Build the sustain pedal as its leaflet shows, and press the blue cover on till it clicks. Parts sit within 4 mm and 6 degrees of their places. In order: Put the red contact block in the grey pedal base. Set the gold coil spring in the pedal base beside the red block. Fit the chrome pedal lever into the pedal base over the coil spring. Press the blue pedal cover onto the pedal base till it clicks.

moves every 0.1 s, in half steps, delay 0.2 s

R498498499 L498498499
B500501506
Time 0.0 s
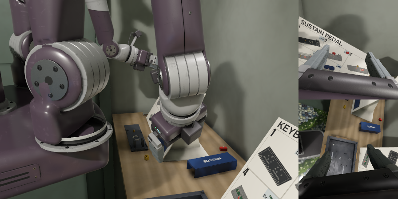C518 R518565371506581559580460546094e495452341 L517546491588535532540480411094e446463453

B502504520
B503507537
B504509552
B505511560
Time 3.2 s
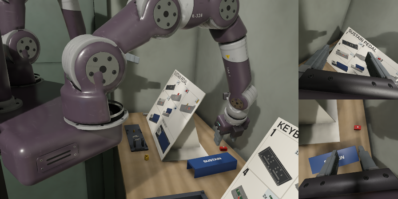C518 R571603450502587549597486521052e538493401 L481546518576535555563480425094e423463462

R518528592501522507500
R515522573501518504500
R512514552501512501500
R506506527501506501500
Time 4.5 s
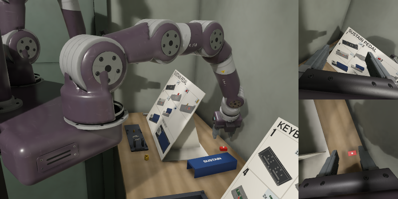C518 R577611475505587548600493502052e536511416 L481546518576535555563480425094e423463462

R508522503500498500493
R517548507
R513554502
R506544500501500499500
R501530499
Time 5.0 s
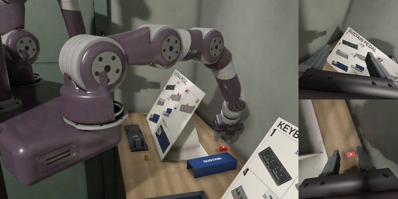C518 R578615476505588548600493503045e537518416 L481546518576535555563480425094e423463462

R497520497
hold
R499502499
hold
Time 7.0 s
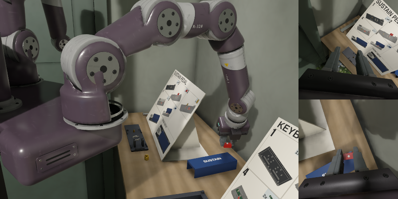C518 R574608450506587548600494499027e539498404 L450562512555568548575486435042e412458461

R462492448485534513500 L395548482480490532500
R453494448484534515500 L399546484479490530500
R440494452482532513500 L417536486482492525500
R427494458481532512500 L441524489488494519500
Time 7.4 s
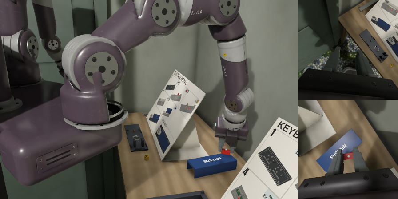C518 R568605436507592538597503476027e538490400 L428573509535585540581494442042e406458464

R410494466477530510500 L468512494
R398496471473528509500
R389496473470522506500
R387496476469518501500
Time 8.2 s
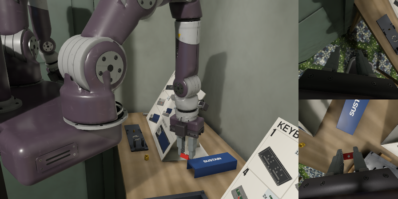C518 R530603424508600501581494442027e517478413 L415579506522592533584500445042e403459467

R434508579496502474500
R444510591503508473500
R450510597511512474500
R450510597515516475500
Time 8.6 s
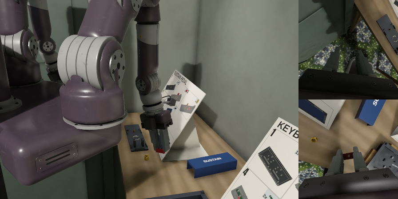C518 R512605436524597490578475442027e494482429 L415579507522592533584500445042e403459467

R450508594518522478500 L499498496
R452508590521526481500
R455508587523528484500 L500498497
R458508581525528489500
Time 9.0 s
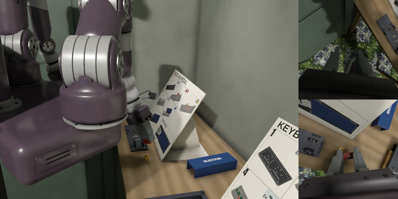C518 R501607457541591494564467431027e477490437 L415579507522592533584500445042e403459467

R458508576526530493500
R460508572526530496500
R463506569526530498500
R464506565524530500500
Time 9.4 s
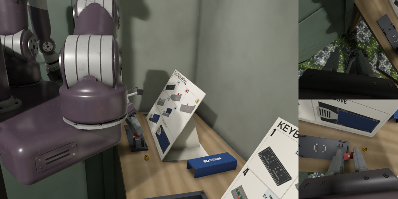C518 R491609475548588499544475414027e466499441 L415579507522592533584500445042e403459467

R471504551520524501500
R481504536514516501500
R492502518508508500500
R498498504
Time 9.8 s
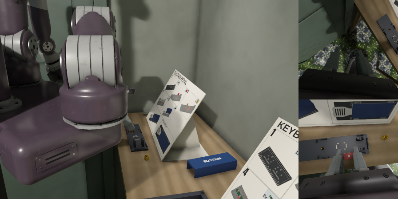C518 R483611489549587503524489403027e461508443 L415579507522592533584500445042e403459467

hold
hold
hold
hold
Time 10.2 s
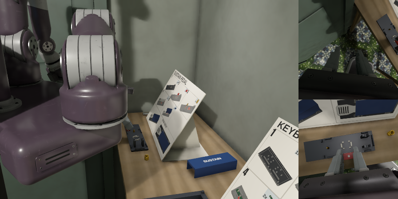C518 R481611491549587504521493402027e461509444 L415579507522592533584500445042e403459467

hold
R502498496 L500496494
hold
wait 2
R517506504
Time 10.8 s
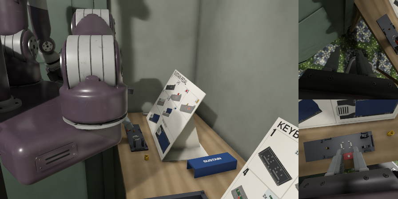C518 R482611491549587504521493402027e461509444 L415579506522592533584500445042e403459466

R532514509
R538528512
R535538512
R521536505
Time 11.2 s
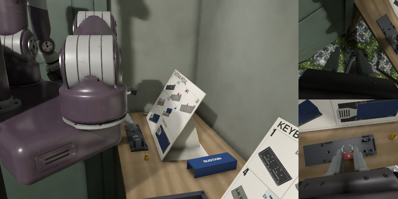C518 R486613493549587504520493402027e463511444 L414579506522592533584500445042e403459466

R507528499
R500522497
R499516499
R500508497
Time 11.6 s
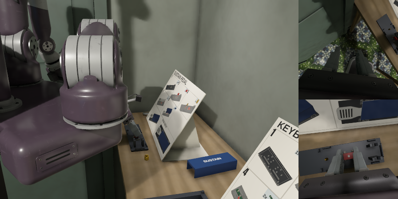C518 R490620494549587504520493402027e466519445 L415579506522592533584500445042e403459466

hold
hold
R500504500499500501513
hold
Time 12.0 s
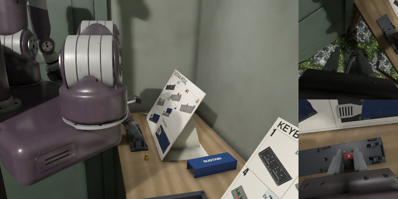C518 R490622494549587504521493402027e466521445 L415578506522592533584500445042e403459467

R500500497
hold
R500492494
R500472497
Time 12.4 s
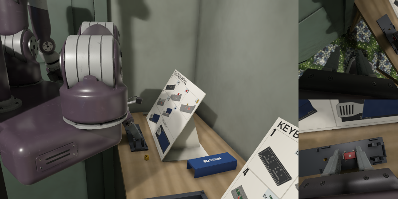C518 R490623495549587503521492402040e466522445 L415579506522592533584500445042e403459466

R502446496
R508422485
R517410468
R528412450500502500500
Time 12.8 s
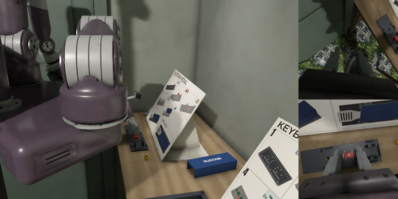C518 R490617494549587504521493402040e466516445 L415579506522592533584500445042e403459466

R536420435501506501500 L505500493499500501500
R542430427500506500500 L525506483493500501500
R545436422500506500500 L548514467486502499500
R545440419500506500500 L570522453480504502500
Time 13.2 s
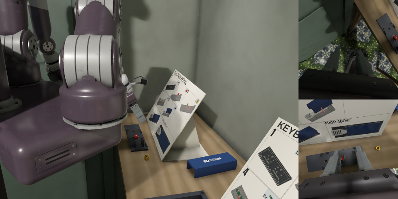C518 R496597483548588504519495402040e470494440 L415579506521592532584499445042e403459467

R547442420500506500500 L584528443477506505500
R551442422501506499500 L591530439480508507500
R555444423 L591530439482510510500
R560446427500506500500 L591528439488512514500
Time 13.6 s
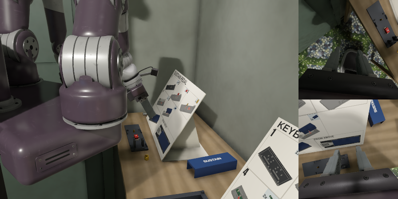C518 R505586469548588504516496401040e476477430 L428583498520596519582494444042e413461470

R566448433 L589530441492512512500
R574450439500506500500 L589530441498510510500
R579452445500506500500 L589528444504508507500
R582454448501506499500 L591526445508506506500
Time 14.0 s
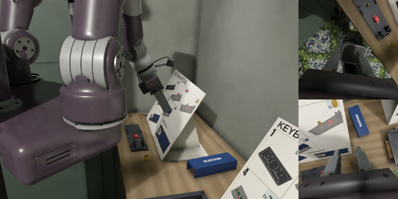C518 R519574452548588504513497401040e483465417 L450591484510599508578497437042e432465468

R582456448 L592528447511506503500
R583456449500504497500 L592528447513502496500
R586456452500506500500 L593526448515498492500
R584454453500506500500 L595526450513496488500
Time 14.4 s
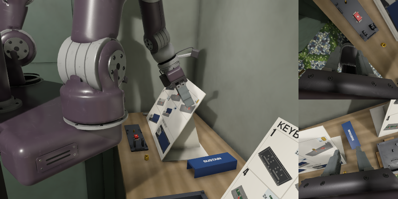C518 R537564441548588503509499400040e492457406 L470598473506599515575506434042e444475454

R584454453501506499500 L593528451514494482500
R583456452501506499500 L592532452514490479500
R579458453500504497500 L583536455511486479500
R564464464500504497500 L560538468508488482500e517560471
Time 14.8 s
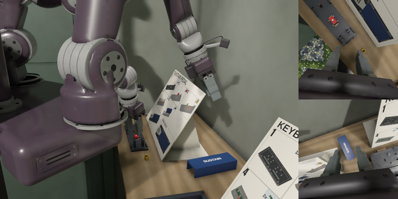C518 R553556433547588502506500400040e498453397 L488603464512596525577507437042e449487441

R547474474 L532538485504490486500e515548484
R523484487e509500495 L512524495500494492500e509526495
R504492496
L497498500500500497500
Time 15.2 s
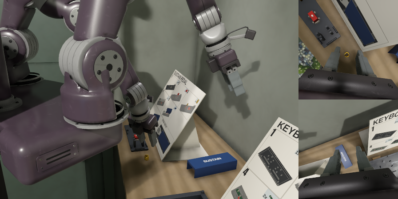C518 R569549424548588502503500400040e503450392 L501613457520593532584501445042e453500435

hold
hold
hold
hold
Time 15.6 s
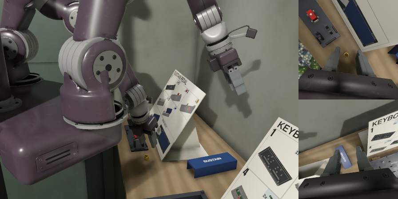C518 R568549424548588501503500400040e502450391 L501613457521592533584500446042e453501434

R496498501 L497498503
R494498503
L496500501
hold
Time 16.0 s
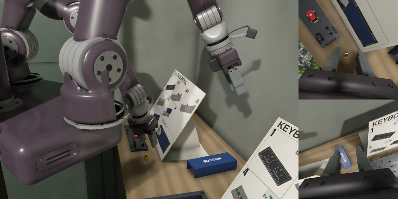C518 R568549424548588501503500400040e502450391 L501613458521592533584500445042e453501434

hold
hold
L494524497500500500492e510518499
L493548493e518534500
Re499502499 L495552494501500499500e516542497
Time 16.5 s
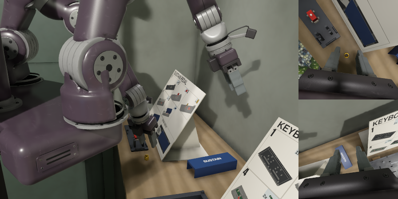C518 R568549425548588501503500400040e502450391 L501613458521592532584500445042e452501435

L496544498
L497530500
L497520500
hold
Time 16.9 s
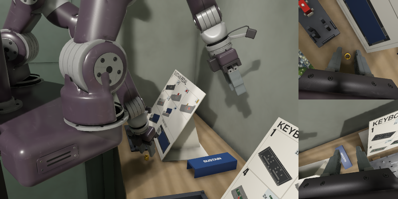C518 R568549425548588501503500400040e502451391 L501623457521592533584500446034e456509434

L497502500
hold
hold
L497498500500500500466
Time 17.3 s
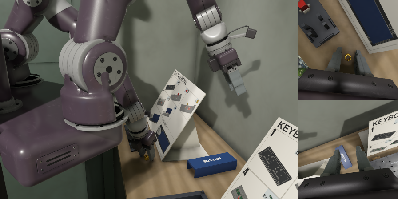C518 R568549425548588501503500400040e502451391 L500626457521592533584500445034e456512434

hold
hold
L499498499
L499494499
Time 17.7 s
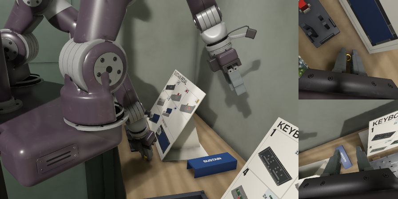C518 R568549425548588501503500400040e502451391 L500626457521592533584500445016e456512434

L497472500
L497446503
L491424517
L483414535
L471430561
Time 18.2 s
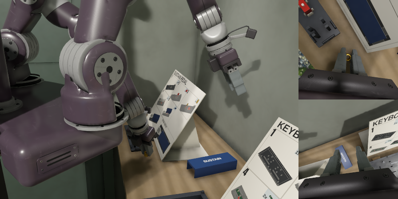C518 R568549425548588501503500400040e502451391 L500621457522592533584500445016e455507434

L463456585
L458480597
R497498500 L458492600
L457498601
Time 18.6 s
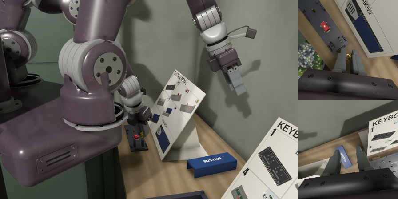C518 R568549424548588501503500400040e502451391 L496607466522592532584500445016e449493441

L455500600
L457506598
L460514590
L470526562
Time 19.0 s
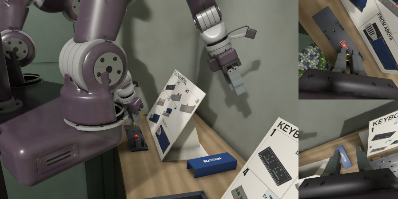C518 R568549425548588501503500400040e502451391 L486606490521592532584500445016e445493453

L484532533
L492522512
hold
L499498499
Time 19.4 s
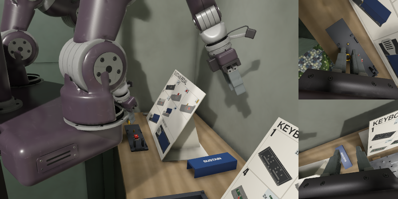C518 R568549425548588501503500400040e502451391 L480611504521592532584500446016e442498462

hold
L501500501
L508504512
L516510523
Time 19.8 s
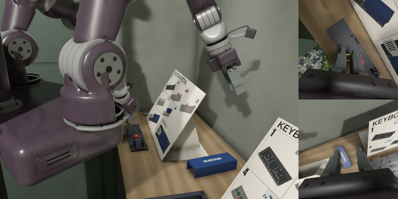C518 R568549425548588501503500400040e502451391 L480612504521592533584500445016e442499462

L520520528501500499500
L518530526
L511530515
L503526503
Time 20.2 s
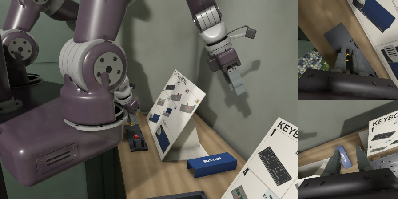C518 R568549425548588501503500400040e502451391 L483614507521592533584500446016e445502466

L499520499
L499518499
L499516499
L500512500
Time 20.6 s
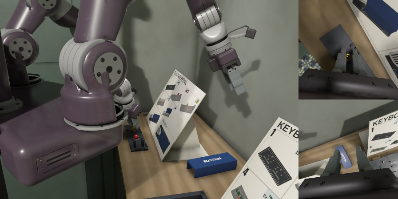C518 R568549425548588501503500400040e502451391 L485621510521592533584500446016e447508468

L499508499
hold
hold
L499498499500500500514
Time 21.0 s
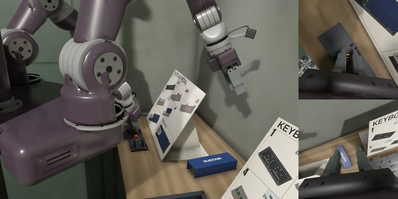C518 R568549425548588501503500400040e502451391 L485624510521592533584500446016e447512468

hold
hold
hold
L499484499
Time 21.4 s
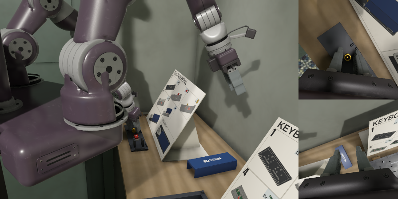C518 R568549425548588501503500400040e502451391 L485624510521592533584500446030e447512467

L499456499
L490430495499500501506
L476416492498502504500
L473430465498508507511
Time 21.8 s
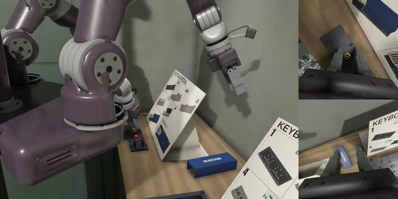C518 R568549425548588501503500400040e502451391 L485618510522592533584500446030e447508467

L485466424497512511500
L501494394495520515507
L511502384495526518500
L517504385495532518506
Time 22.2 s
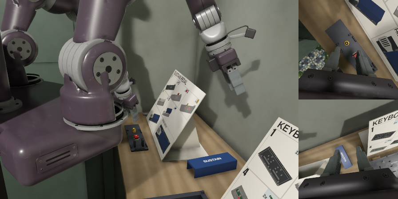C518 R568549425548588501503500400040e502451391 L482607499518594530580504440049e445492463

L518504386496534517500
L517504385498534515507
L519502383499536514500
L520502385499538514506
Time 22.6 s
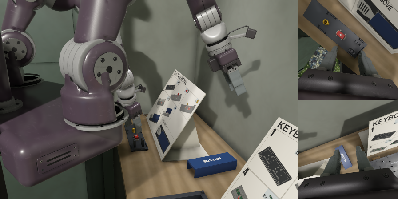C518 R568549425548588501503500400040e502451391 L486608475513596525563512423062e454488452

L519502386499538511500
L523502388500536508507
L527502389501534507500
L542502400500530503505
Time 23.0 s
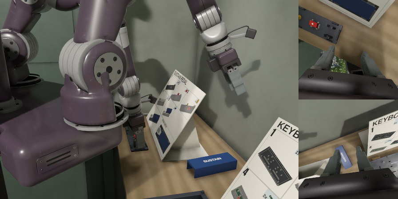C518 R568549425548588501503500400040e502451391 L491608451510597523538517409075e462486437

L566502418499524496500
L590502448496514490500
L606500483495502486500
L612500507495494483500
